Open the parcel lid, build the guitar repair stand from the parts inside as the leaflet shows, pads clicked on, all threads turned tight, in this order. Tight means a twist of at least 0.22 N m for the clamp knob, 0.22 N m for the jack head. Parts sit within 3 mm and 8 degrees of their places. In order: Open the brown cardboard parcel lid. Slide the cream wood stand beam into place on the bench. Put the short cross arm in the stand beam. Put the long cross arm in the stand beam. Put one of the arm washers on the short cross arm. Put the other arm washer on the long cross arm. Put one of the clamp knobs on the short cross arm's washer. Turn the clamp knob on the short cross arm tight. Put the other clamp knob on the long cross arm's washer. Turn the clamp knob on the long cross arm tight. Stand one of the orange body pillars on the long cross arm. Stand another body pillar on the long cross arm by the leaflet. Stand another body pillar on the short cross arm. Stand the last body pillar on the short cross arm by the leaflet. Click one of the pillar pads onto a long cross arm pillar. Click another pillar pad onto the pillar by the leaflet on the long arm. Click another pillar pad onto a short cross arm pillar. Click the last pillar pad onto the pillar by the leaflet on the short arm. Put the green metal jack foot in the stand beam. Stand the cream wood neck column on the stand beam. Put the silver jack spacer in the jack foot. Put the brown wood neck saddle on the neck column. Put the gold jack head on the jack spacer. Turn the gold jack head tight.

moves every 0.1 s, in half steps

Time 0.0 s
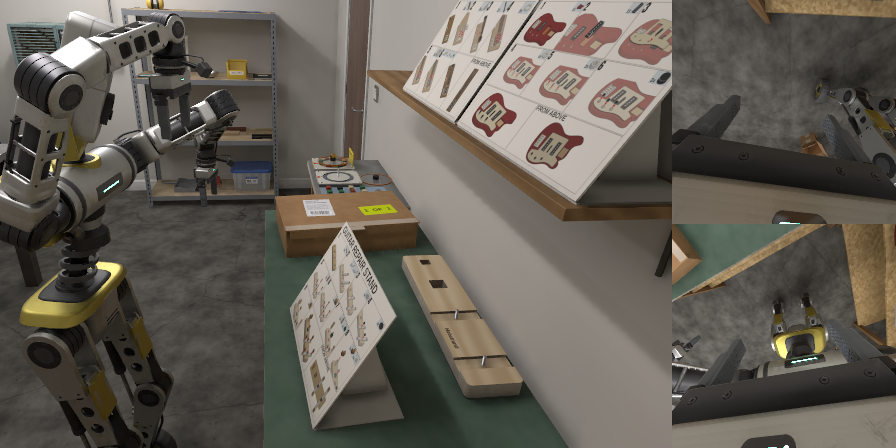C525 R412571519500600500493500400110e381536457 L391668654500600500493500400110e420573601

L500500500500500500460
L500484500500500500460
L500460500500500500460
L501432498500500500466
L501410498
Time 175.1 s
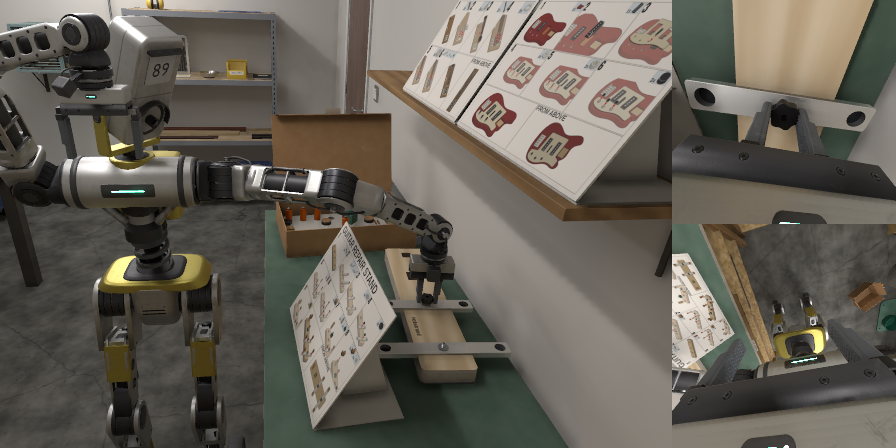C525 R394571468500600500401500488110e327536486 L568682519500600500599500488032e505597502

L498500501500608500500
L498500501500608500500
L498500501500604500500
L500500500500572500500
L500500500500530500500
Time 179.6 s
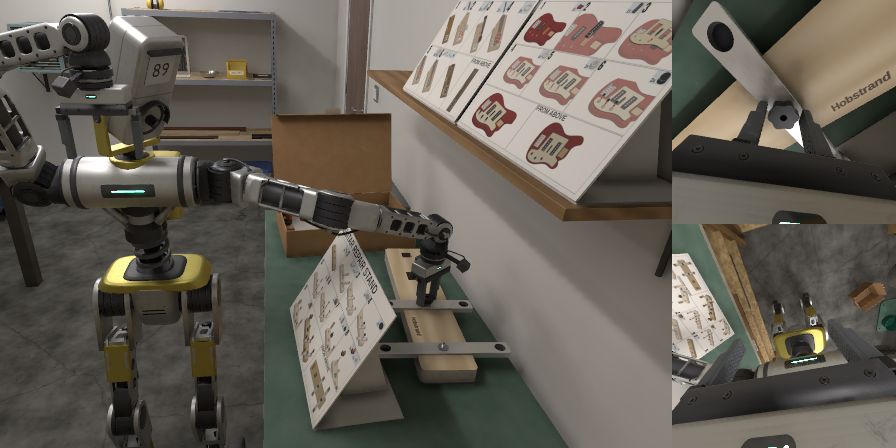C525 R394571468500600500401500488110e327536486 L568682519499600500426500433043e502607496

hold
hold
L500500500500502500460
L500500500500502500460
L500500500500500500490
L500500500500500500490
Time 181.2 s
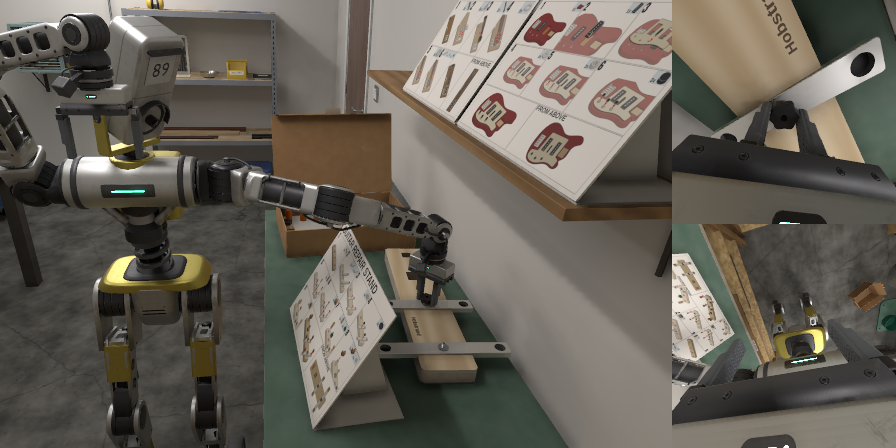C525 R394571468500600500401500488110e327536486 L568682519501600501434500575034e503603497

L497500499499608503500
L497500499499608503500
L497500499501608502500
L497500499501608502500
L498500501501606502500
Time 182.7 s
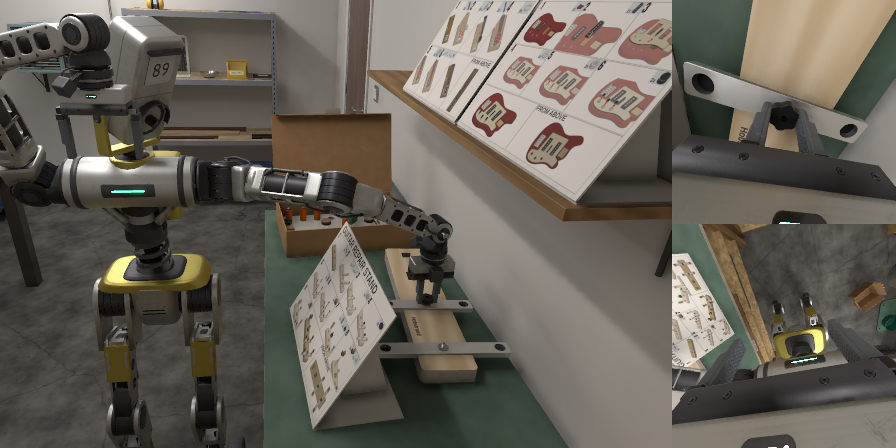C525 R394571468500600500401500488110e327536486 L568682519500600501599500517032e504598501

hold
hold
L500500500500510500500
L500500500500524500500
L500500500500534500500
L500500500500536500500
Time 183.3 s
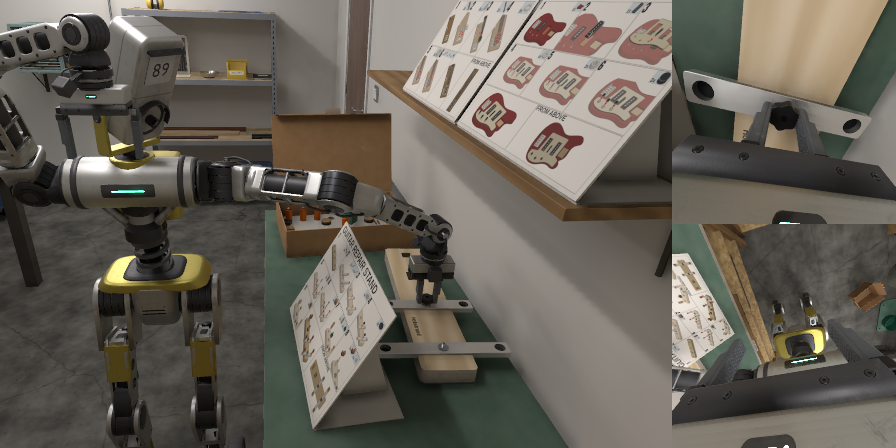C525 R394571468500600500401500488110e327536486 L568682519500600501600500505032e505597501

L500500500500524500500
hold
hold
L500500500500506500512
hold
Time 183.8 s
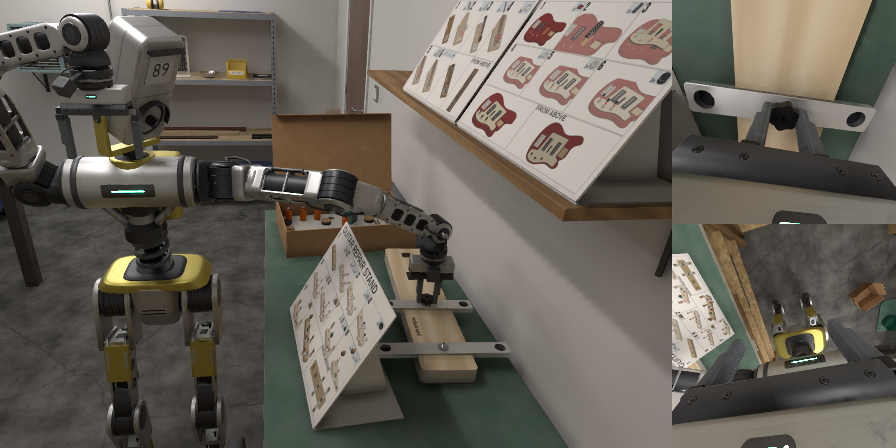C525 R394571468500600500401500488110e327536486 L568682519500600501600500496041e505597501

hold
hold
hold
hold
L497476504500498500500
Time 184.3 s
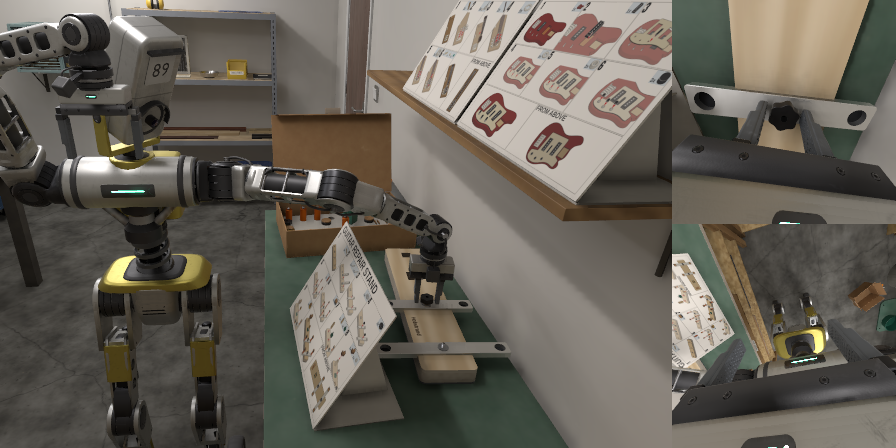C525 R394571468500600500401500488110e327536486 L568681519500600501600500494044e505597502

L491454509501492502500
L472450524503484501500
L453458544503476501500
L442468560503472501500
L435478568503470501500
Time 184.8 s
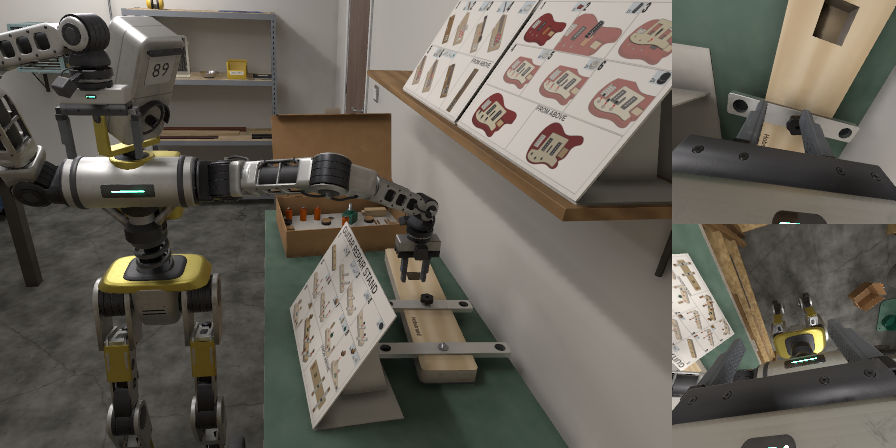C525 R394571468500600500401500488110e327536486 L557670530499600502599500513044e500586497

L433482569504468503500
L432484567504468503460
L430484568505468502460
L430482568505470502468
L432482567504470503500
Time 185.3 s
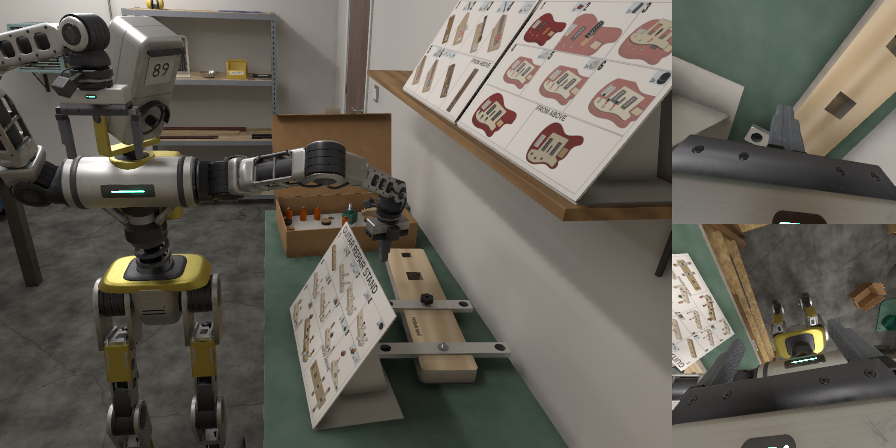C525 R394571468500600500401500488110e327536486 L538665548497600505591500542000e497579496

L438484562503472501500
L449488549503478501500
L465492535503484501500
L481496520501490502500
hold
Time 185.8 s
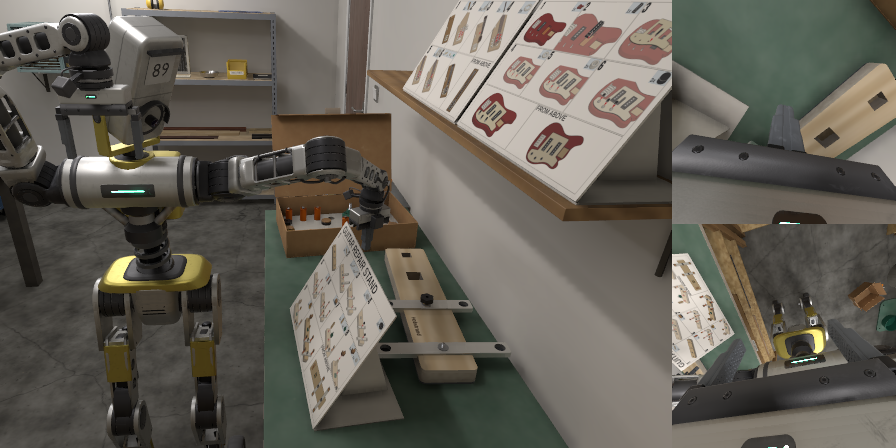C525 R394571468500600500401500488110e327536486 L528663558496600506583500556000e498577498

hold
hold
B497500500
B488500500
B475500500
B462500501
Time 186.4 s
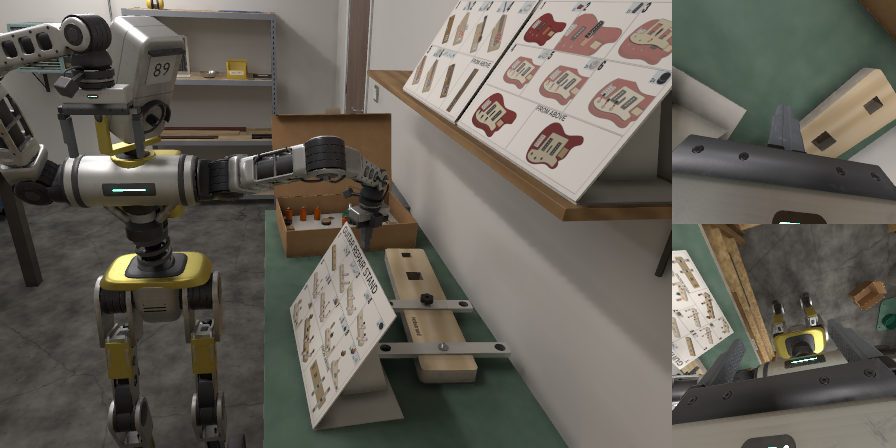C525 R393571472500600500401500488110e326536491 L527663562495600507583500556000e497577503

B451500501
L499500503 B444500500
B439500500
B437500501
B439500501
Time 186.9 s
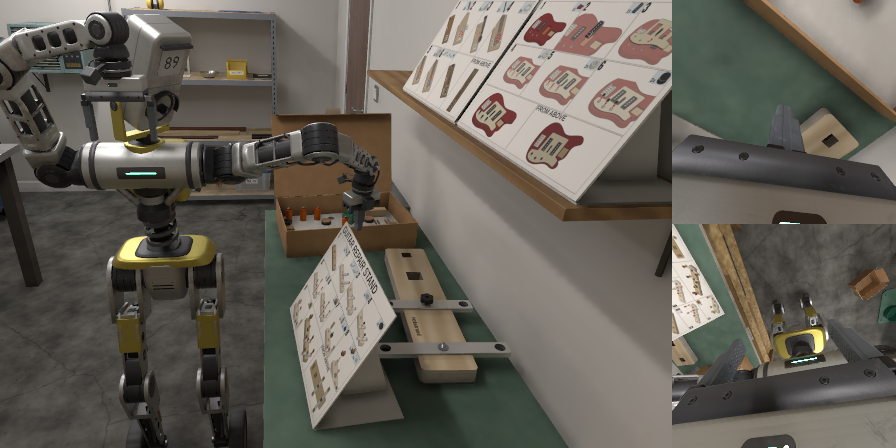C525 R389571503500600500401500487110e322536521 L523663593496600506583500556000e493577533

B444500501
B451500500
B461500500
B473500500
B485500500
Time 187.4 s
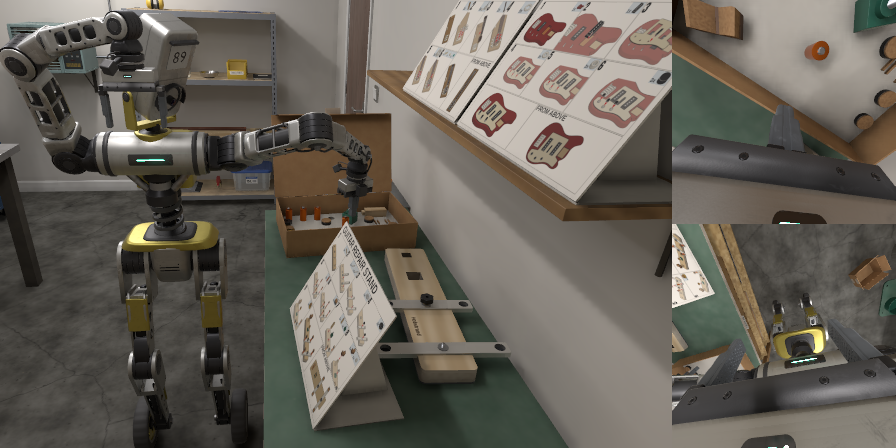C525 R386571528500600500401500487110e319536545 L520663618496600506583500556000e490577558

hold
hold
hold
hold
hold
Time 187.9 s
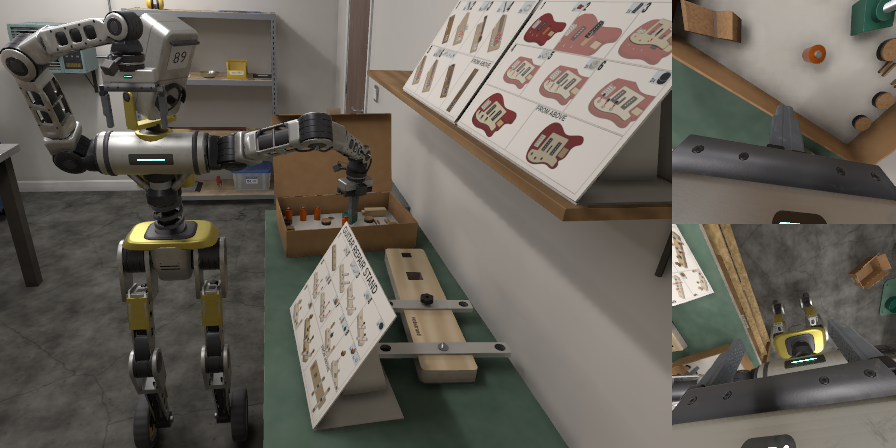C525 R386571528500600500401500487110e319536546 L520663619496600506583500556000e490577559

hold
hold
L479502512500494500500
L454504528501486502500
L433506541501480502500
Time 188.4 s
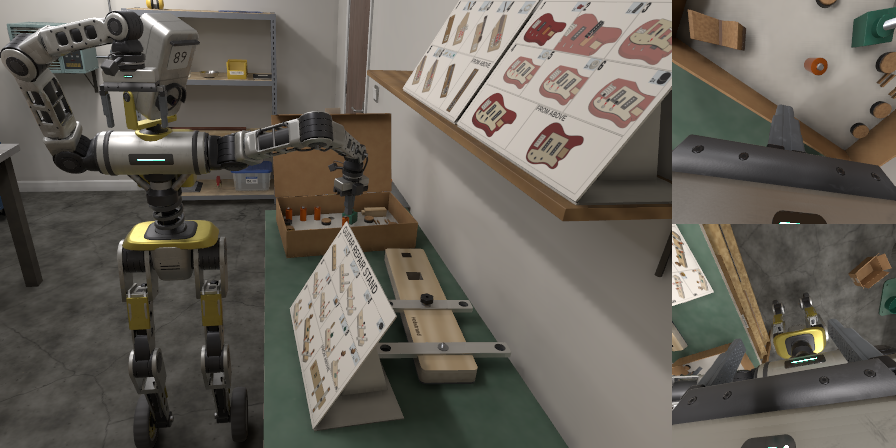C525 R386571528500600500401500487110e319536546 L515663621495600506580501560000e490577560

L420508550501474502500
L413510554502472504500
L411508553504472503500
L411508553504472503500
L411508553501472502500
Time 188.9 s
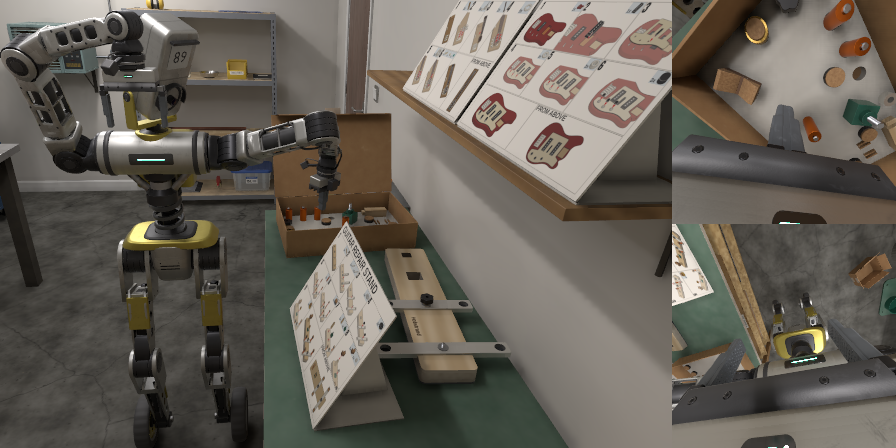C525 R386571528500600500401500487110e319536546 L492666635491599506562500579000e494578568

L412510555501474502500
L413510554502474504500
L414508551502474504500
L419506549504474503500
L433506541503478501500
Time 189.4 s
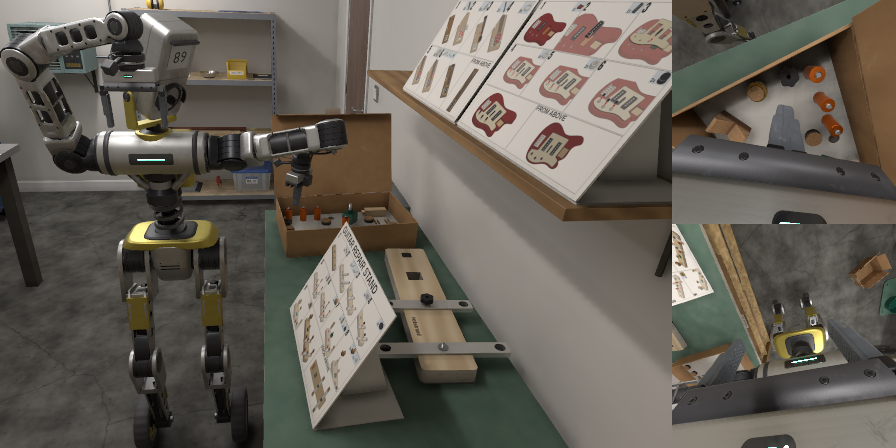C525 R386571528500600500401500487110e319536546 L468668649488599505540500591000e501587584

L452506529501486502500
L475502516501492502500
hold
hold
hold
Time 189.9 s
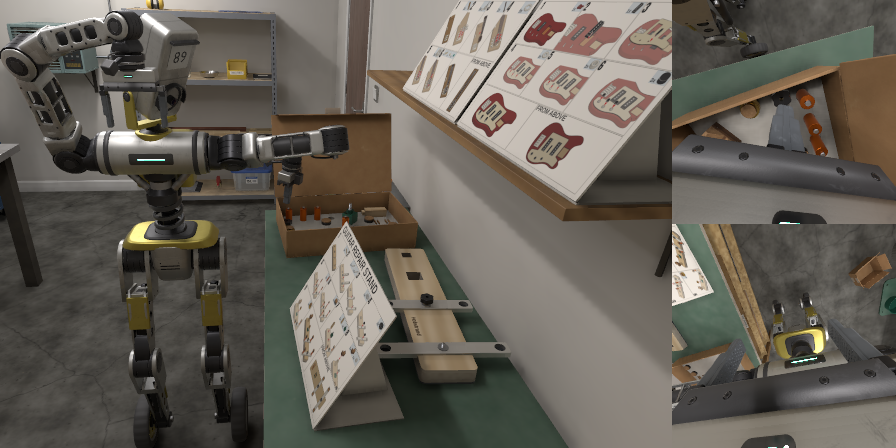C525 R386571528500600500401500487110e319536546 L461668653487599505534500594000e502592590

L501524497
L501546497
L499554498
L499550498
L500544500
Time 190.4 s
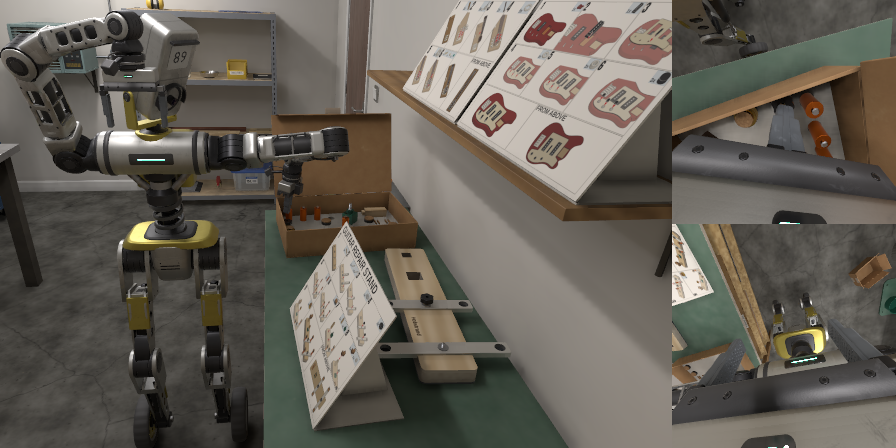C525 R386571528500600500401500487110e319536546 L461679652487599505534500594000e502594594

L500536500
L500526500
L502516499
L502512499
L504510498
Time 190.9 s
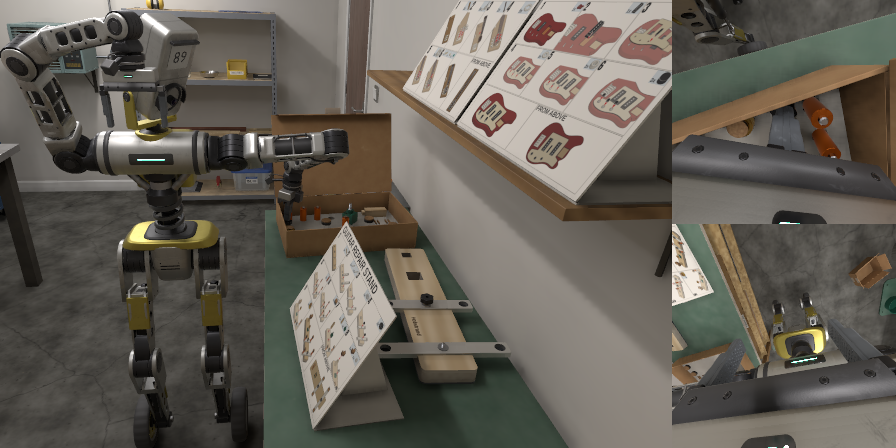C525 R386571528500600500401500487110e319536546 L461686652487599505534500594000e503597596

L515506494
L527506492
L531506490
L528506489
L519506492
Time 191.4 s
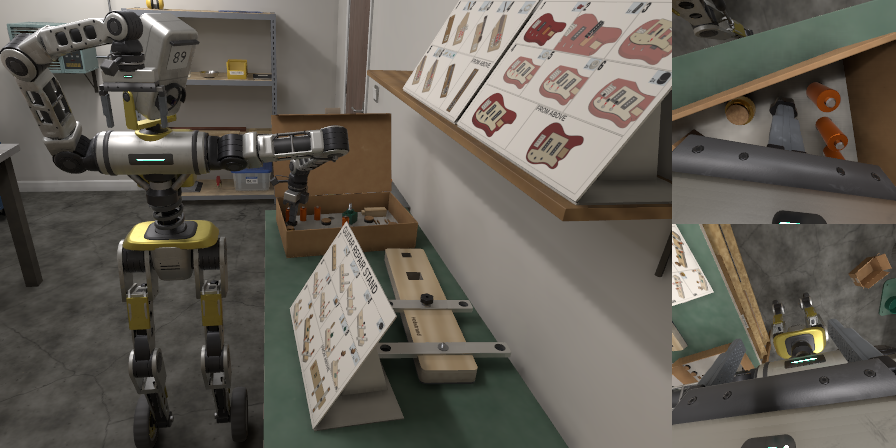C525 R386571528500600500401500487110e319536546 L467686651487599505534500594000e502593593

hold
hold
L505490497
L505474497
L500464500
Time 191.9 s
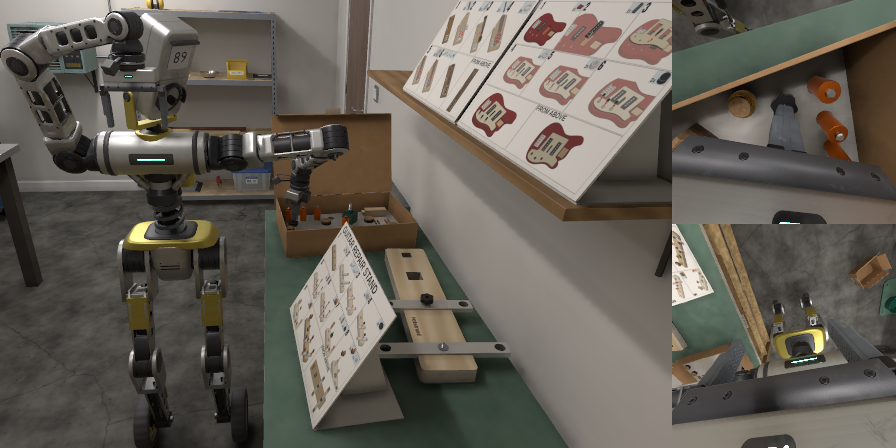C525 R386571528500600500401500487110e319536546 L469683650487599505534500594000e502592591

L497468499
L498482501
hold
hold
L500500500
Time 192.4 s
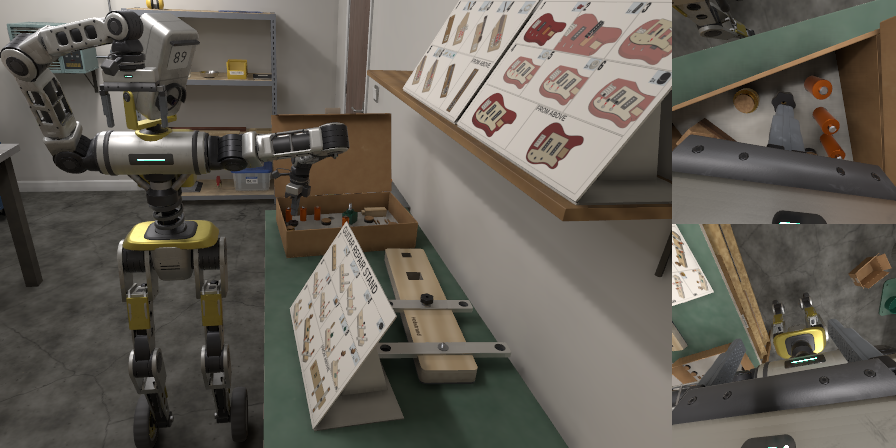C525 R386571528500600500401500487110e319536546 L468679650487599505534500594000e502591590

L500496500
L500476500
L500458500500498500540
L500458500497490495540
L498466501496480489540
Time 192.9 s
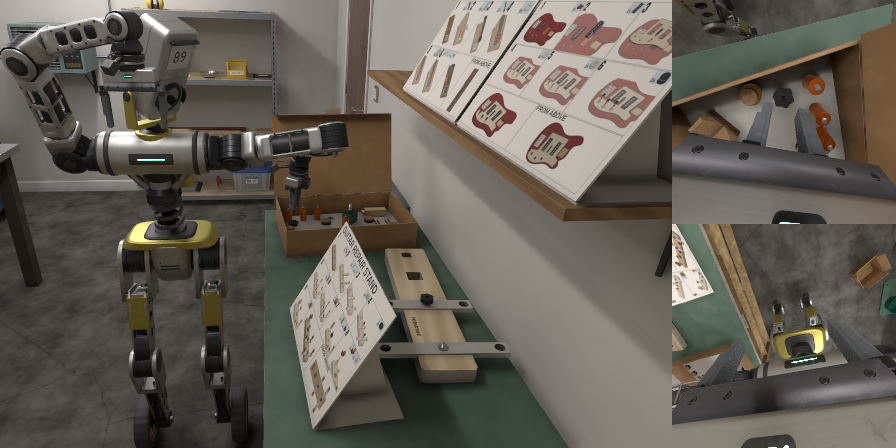C525 R386571528500600500401500487110e319536546 L468671650490599503529500596040e501589588

L499480503497474486515
L499490503497474486500
L498496501496480489500
L498498501498486492500
L500500500500492496500
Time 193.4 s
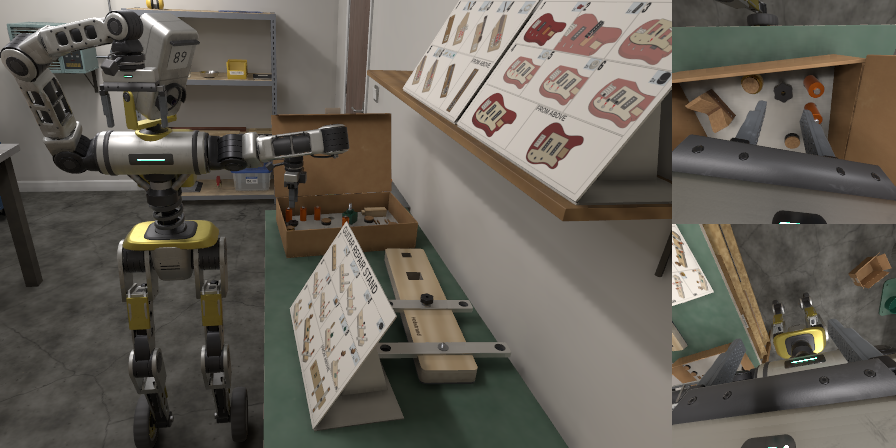C525 R386571528500600500401500487110e319536546 L468669651500600500510500599046e502591591

hold
hold
L500500500
L500504500
L500522500
L499544498
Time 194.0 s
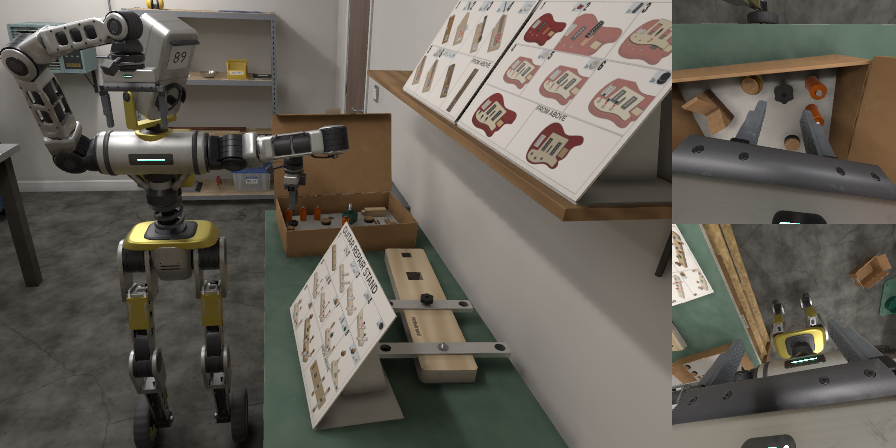C525 R386571528500600500401500487110e319536546 L468672651500600500510500600046e502592592

L497562499
L497570499
L498560501
L500544500
L500532500
